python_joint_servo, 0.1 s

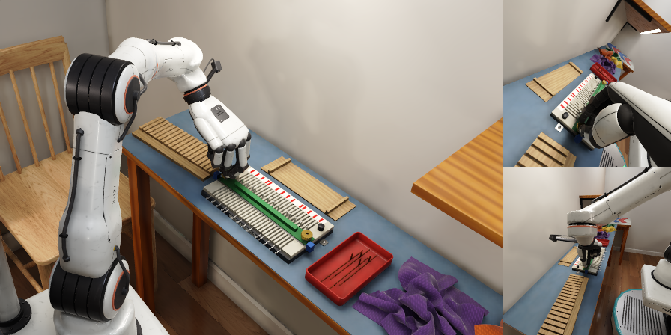R joints -38 13 102 -64 99 94, 516 187 63, 1 0 -100, 23 -97 0, 1, tips 21 56 175, 33 79 177, 9 78 175, -14 58 87, -30 57 78. Torso joints 339. Base. Camera -181 -648 936, 53 57 -62, 77 -63 8
arm.servo_j([-0.659, 0.233, 1.782, -1.125, 1.736, 1.644])
arm.gripper.move(0.001)
arm.move_thumb(0.021, 0.056, 0.175)
arm.move_index(0.033, 0.079, 0.177)
arm.move_middle(0.009, 0.078, 0.175)
arm.move_ring(-0.014, 0.058, 0.087)
arm.move_little(-0.030, 0.057, 0.078)
torso.move(0.339)
base.move(0.000, 0.000, 0.000)

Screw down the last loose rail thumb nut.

arm.servo_j([-0.599, 0.406, 1.555, -1.110, 2.086, 1.782])
arm.gripper.move(0.000)
arm.move_thumb(0.022, 0.058, 0.174)
arm.move_middle(0.009, 0.079, 0.176)
arm.move_ring(-0.015, 0.059, 0.083)
arm.move_little(-0.030, 0.058, 0.075)
base.move(0.000, 0.000, 0.001)
